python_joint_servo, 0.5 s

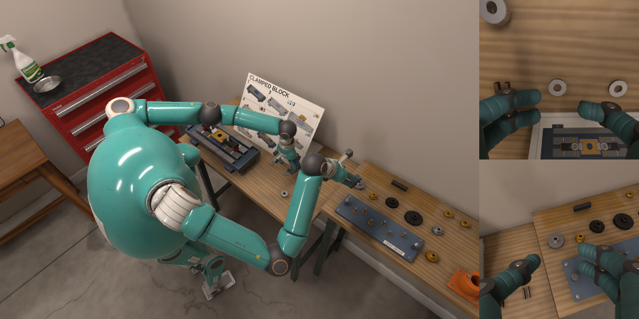R joints 38 52 4 111 41 -92 117, 563 -391 230, 69 -6 -72, -9 -100 0, 41, tips 0 -30 145, 12 29 146, -12 29 147. L joints 94 -5 -72 32 79 -83 -28, 511 -133 45, 0 1 -100, -13 99 1, 36, tips 0 27 130, 12 -26 130, -12 -26 131. Torso joints 476. Base. Camera 5 -710 1066, 28 56 -78, 82 -56 -11
right.servo_j([0.661, 0.900, 0.070, 1.938, 0.709, -1.606, 2.038])
right.gripper.move(0.041)
right.move_thumb(0.000, -0.030, 0.145)
right.move_index(0.012, 0.029, 0.146)
right.move_middle(-0.012, 0.029, 0.147)
left.servo_j([1.644, -0.082, -1.251, 0.553, 1.385, -1.441, -0.488])
left.gripper.move(0.036)
left.move_thumb(0.000, 0.027, 0.130)
left.move_index(0.012, -0.026, 0.130)
left.move_middle(-0.012, -0.026, 0.131)
torso.move(0.476)
base.move(0.000, 0.000, 0.000)

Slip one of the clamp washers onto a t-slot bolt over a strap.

right.gripper.move(0.042)
right.move_thumb(0.000, -0.031, 0.145)
left.servo_j([1.622, -0.179, -1.254, 0.369, 1.369, -1.388, -0.574])
left.move_middle(-0.012, -0.025, 0.131)
